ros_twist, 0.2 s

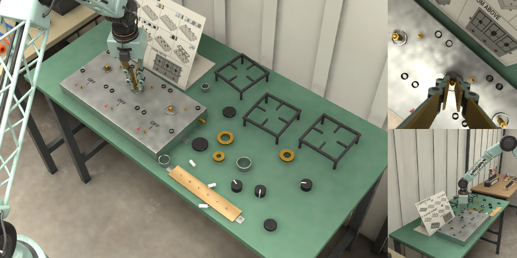R 804 307 86, 0 0 -100, 54 -84 0, 13. Camera 21 -810 1435, 43 46 -78, 67 -74 -6

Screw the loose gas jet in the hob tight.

twist: {linear: {x: 0.000, y: 0.000, z: 0.000}, angular: {x: 0.00, y: 0.00, z: 0.00}}
gripper: {position: 0.000}
